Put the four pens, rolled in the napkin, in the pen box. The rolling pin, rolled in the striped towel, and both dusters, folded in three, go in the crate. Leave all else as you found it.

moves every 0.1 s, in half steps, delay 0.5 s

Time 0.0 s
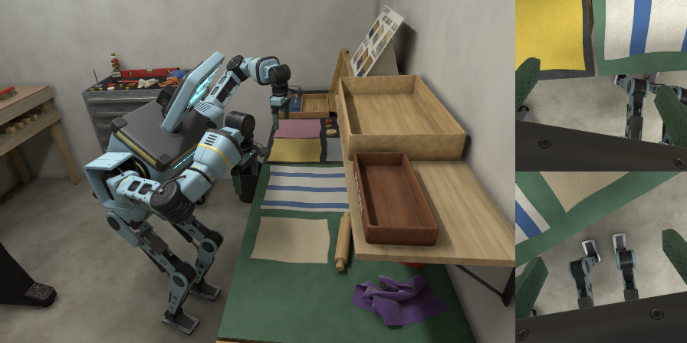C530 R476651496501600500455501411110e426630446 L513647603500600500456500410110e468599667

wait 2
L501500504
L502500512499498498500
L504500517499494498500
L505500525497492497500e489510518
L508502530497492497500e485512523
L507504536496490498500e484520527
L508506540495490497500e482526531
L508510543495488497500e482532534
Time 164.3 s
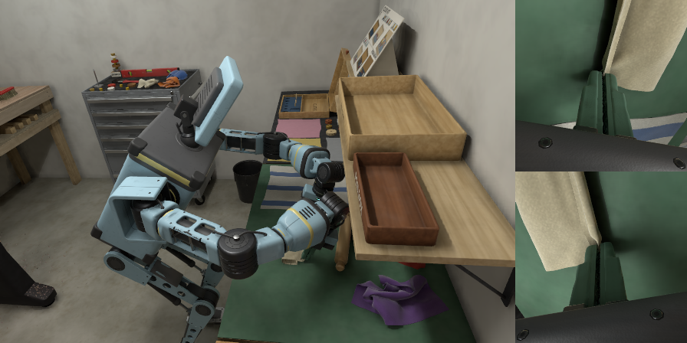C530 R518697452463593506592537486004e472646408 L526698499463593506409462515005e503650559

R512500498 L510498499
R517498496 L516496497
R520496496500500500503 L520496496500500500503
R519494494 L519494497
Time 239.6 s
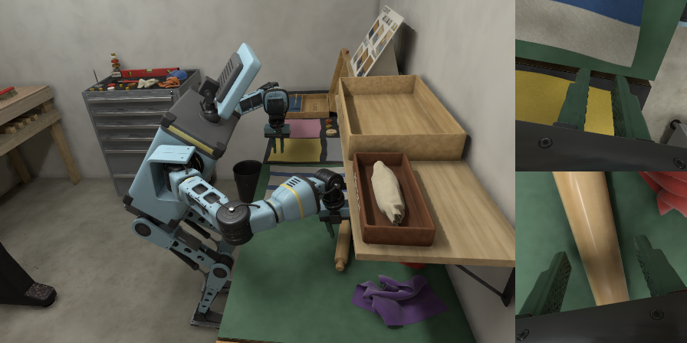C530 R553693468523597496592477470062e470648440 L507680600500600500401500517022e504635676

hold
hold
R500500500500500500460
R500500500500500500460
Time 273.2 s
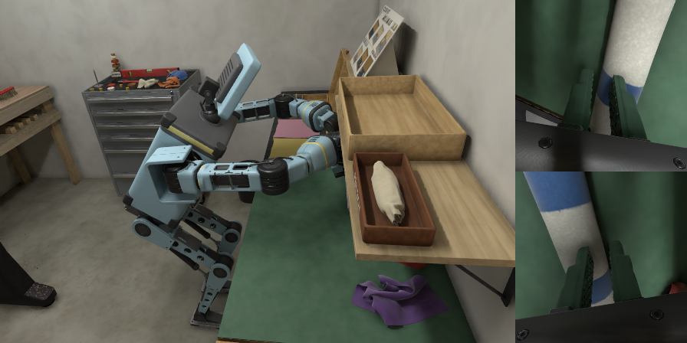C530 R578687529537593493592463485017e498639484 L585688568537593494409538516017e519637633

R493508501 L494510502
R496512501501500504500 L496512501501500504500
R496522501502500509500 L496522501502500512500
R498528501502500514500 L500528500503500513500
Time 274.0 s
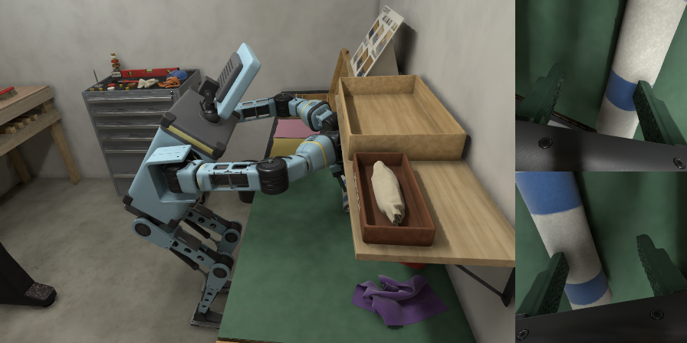C530 R576686529535594494592465484066e498638483 L582688568535594494408535516065e519637633

R498514501501500507500 L499512498501500507500
R498512501501500507500 L499510498501500507500
R503510500501500507500 L502510499501500507500
R503506500501500504500
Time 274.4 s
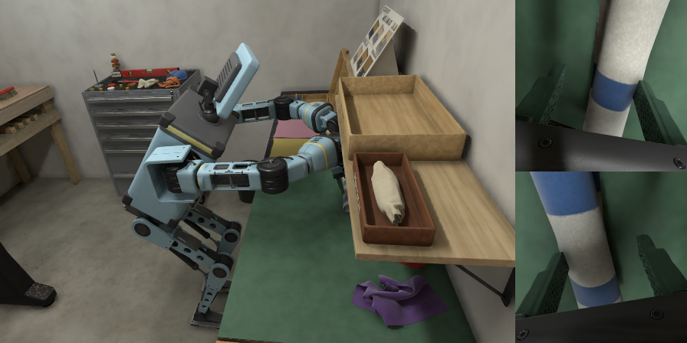C530 R576693529524597495596476484066e499641488 L582694568524597496405525517066e519640628

L500502500
hold
hold
hold
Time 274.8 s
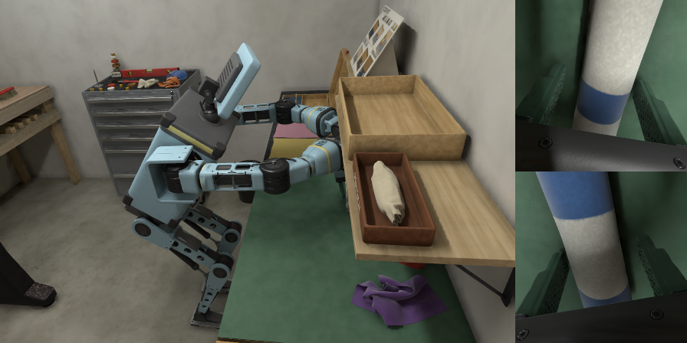C530 R576696529518598496597481484066e500643492 L583697568518598497403518517066e519642624

hold
R500500500500500500460 L500500500500500500460
R500500500500500500460 L500500500500500500460
R500500500500500500460 L500500500500500500460
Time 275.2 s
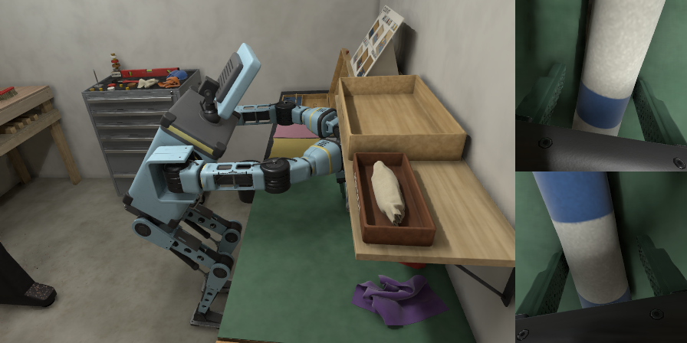C530 R576696529517598497597483484066e500643492 L583698568517598497403518517066e519642624

R500500500500500500460 L500500500500500500460
R500500500500500500490 L500500500500500500490
R500500500500500500490 L500500500500500500490
R502500499500502500490 L500500500500502500490
hold
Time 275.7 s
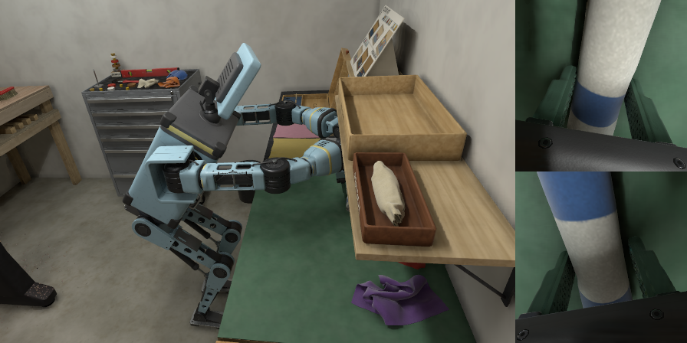C530 R576696529517599497597483484044e500643492 L583698568517598497403518516044e519642624

R500500500
hold
hold
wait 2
R497494500 L496494501
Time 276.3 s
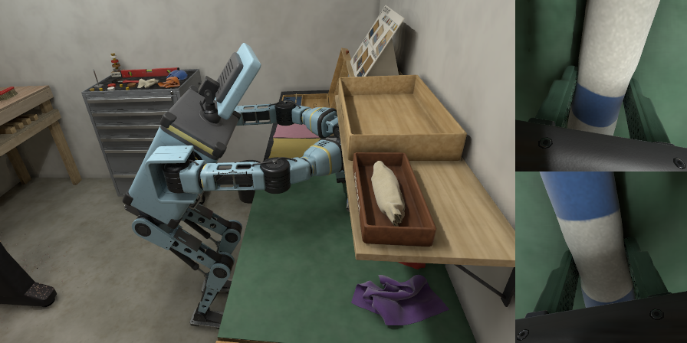C530 R576696529517599497597483483044e500643492 L583698568517598497403518516044e519642624

R493488501 L491488502
R487482500 L486482502
R483482501 L480482504e501480520
R477484504 L474486506e501482528
R467488504 L468490506
R457490505e490490461 L458492507
R449492504e488488458 L447492506
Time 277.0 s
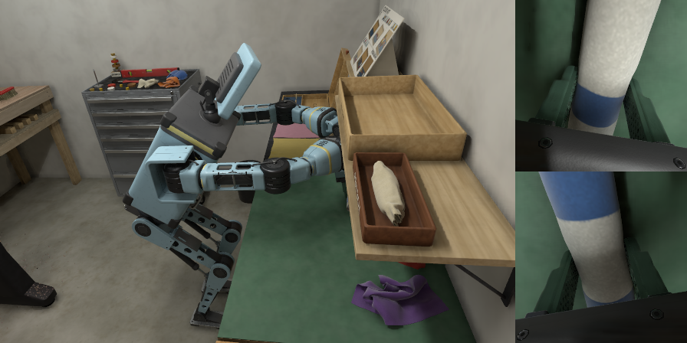C530 R575695529517599497597483483044e499642490 L582696568517598497403518516044e519641625

R441492505e485488458 L440494507501500502500
R436492505 L436494508
R433494505 L434496509
R436494505 L436494508
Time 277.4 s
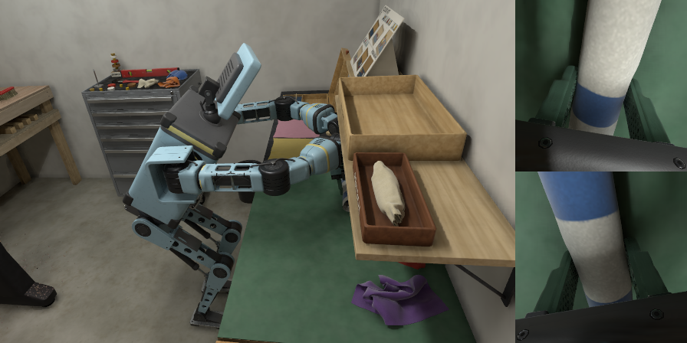C530 R569692530517598496597482483044e498641483 L576693569518598497403518516044e519639632

R439490502 L440492507
R442488502 L441490505
R444482503e486484475 L446484507
R446474501 L447476506e494480518
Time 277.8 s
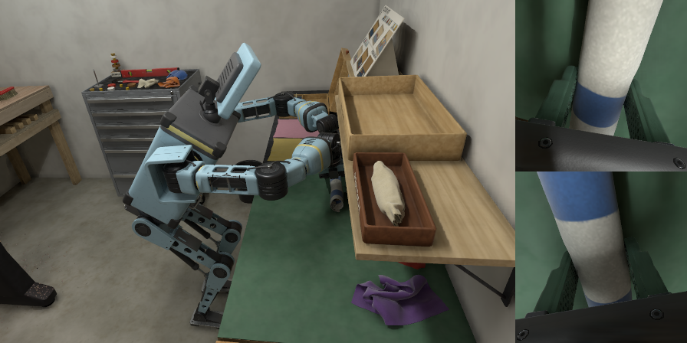C530 R556691531517598497597482484044e495639474 L563692570518598497403518516044e518637641

R448464500 L449468504e493470514
R448458500 L447460503e493470511
R448452500 L447454503
R449450499 L450452503
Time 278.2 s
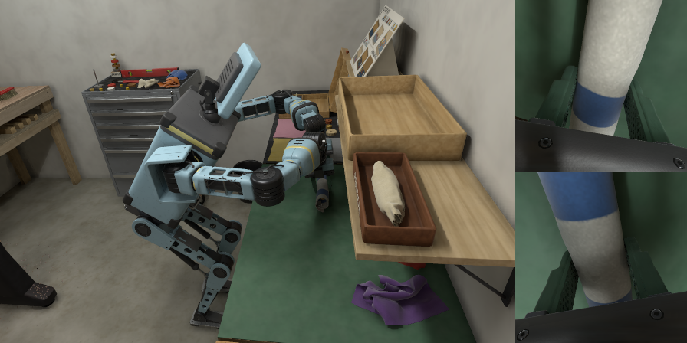C530 R543689532517598497597482484044e492637468 L550690571517598497403518516044e517636646

R455450499 L456452504
R460454500 L461458504
R470462499 L469464503
R479472497 L479474503
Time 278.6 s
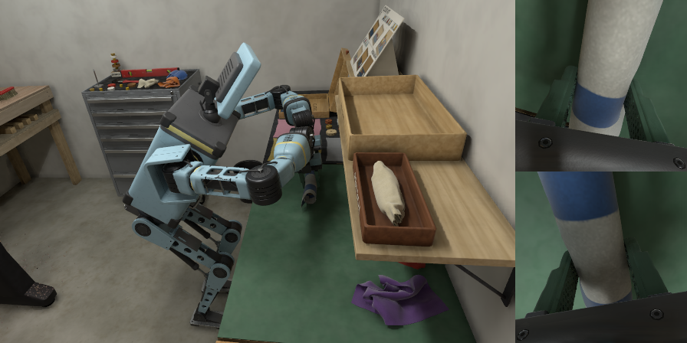C530 R532681533518598497597482484044e489632464 L539682571517598497403518516044e516630648

R489484496 L488486502
hold
hold
hold
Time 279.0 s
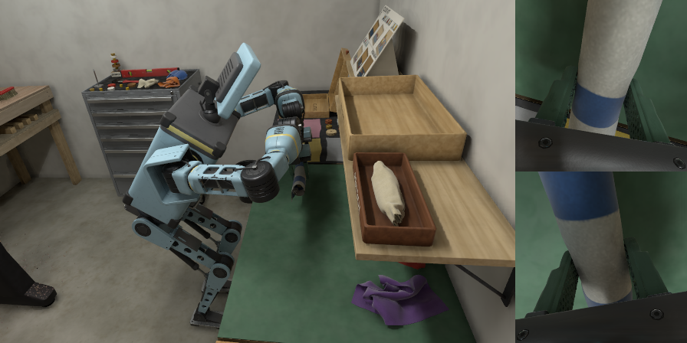C530 R523672533518598497597482484044e487628462 L530673571517598496403518516044e514625649

hold
hold
hold
R500494497 L501496502
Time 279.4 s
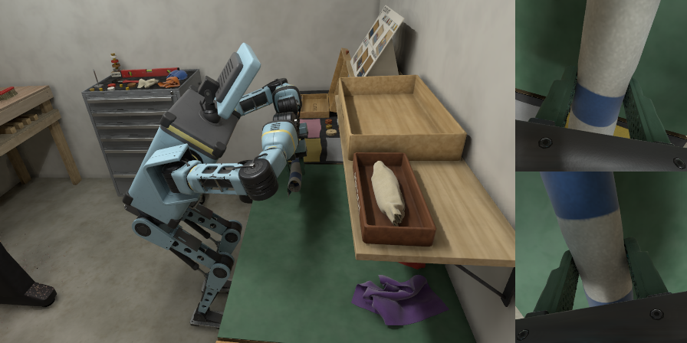C530 R521669533517598497597483484044e487627462 L527670571517598496403517516044e514624649

R500486497e500502500 L501488502502502499500e502502496
R500476497e501502502 L500478500e503502495
R500468497e500494503 L500468500e502494496
R500458497e498484504 L501460502e500486494
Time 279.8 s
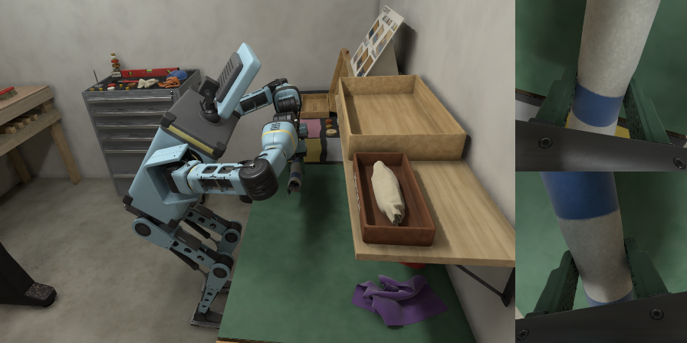C530 R521669533517598497597483484044e487627462 L527670571517598496403517516044e514624649

R500452497e500478506 L500454503e499482496
R503442497e498470507 L501444502e498474494
R500452497499500498500e498472504 L501454502e498474494
R500460497e498474504 L500462500e498474494
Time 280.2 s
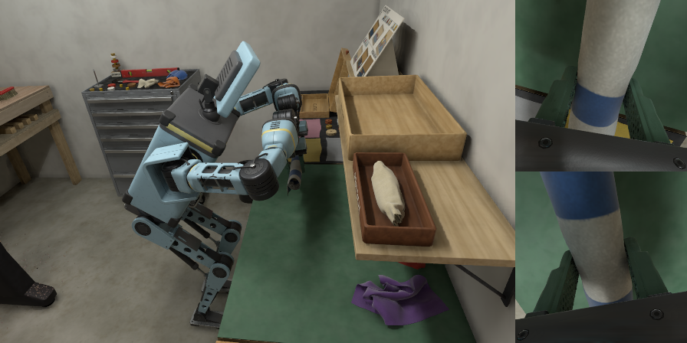C530 R521664533517598497597482484044e487626463 L527665571518598497403518516044e514623649

R500464497e497474503 L500464500e498474494
R500460497e498470504 L501462502e499472496
R502458499e495468504 L501460502502502499500e496470498
R502456499e495466504 L501458502e495468497
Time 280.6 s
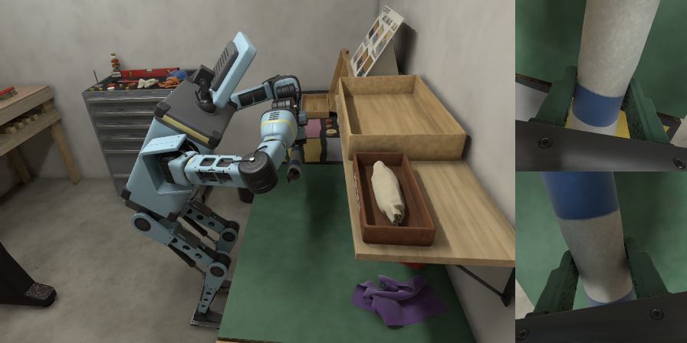C530 R521654533518598497597482484044e487621464 L527655571517598497403518516044e514618648

R500454497e495462504 L500456500e495464497
R500456497e494464502 L500458500e495466497
R500456497500502500500e495462504 L500456500e493464498
R502460499e494464502 L501462502e493466498
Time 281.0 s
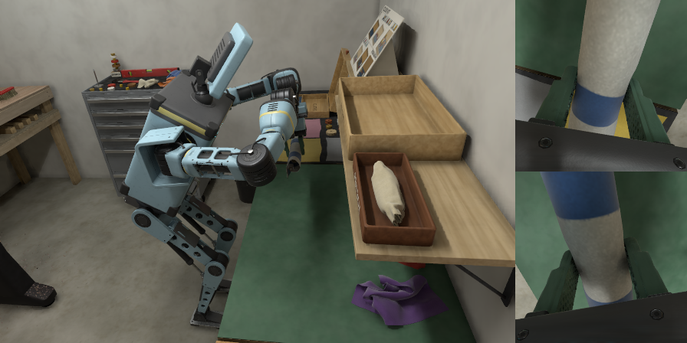C530 R521645533518598497597482484044e486614465 L527646571518598497403518516044e513612647

R500458497e493464504 L500460500e493466498
R500454497e491460505 L500456500e490462498
R500450497499502498500e491456505 L500452500502502499500e489456499
R502452499e490458506 L500454500e489460499
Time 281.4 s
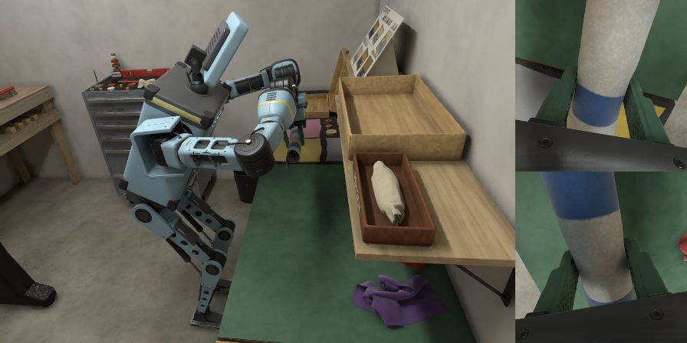C530 R521635533518598497597482484044e485606466 L527636571518598497403519516044e512604646

R500454500e488458505 L498456501e487460498
R500456500e485458505 L500458500500502500500e486460499
R500460497e484460506 L500462500e483462499
R500458497e481458506 L500458500e480460498
